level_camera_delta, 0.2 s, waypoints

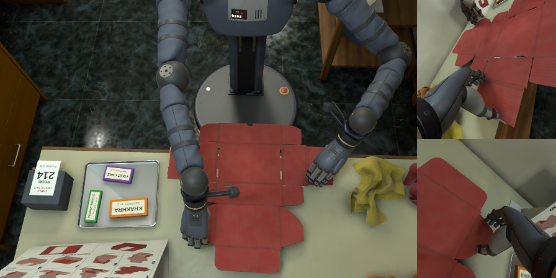R -92 1164 262, 2 98 18, -9 19 -98, 60, tips 15 10 125, 21 85 126, 4 84 125, -12 85 122, -27 87 109. L 273 1202 451, 0 100 -2, 74 1 68, 84, tips 15 3 125, 21 -97 126, 4 -96 125, -12 -97 122, -27 -95 107. Base. Camera 1218, -6 90 42, 100 7 0

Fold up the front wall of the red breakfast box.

R503518501500499500499t500500500i500498499m500500500r500499500l500500500 L502513500502501499502t500499499i500499499m497494501r500500500l500497498 B500500500
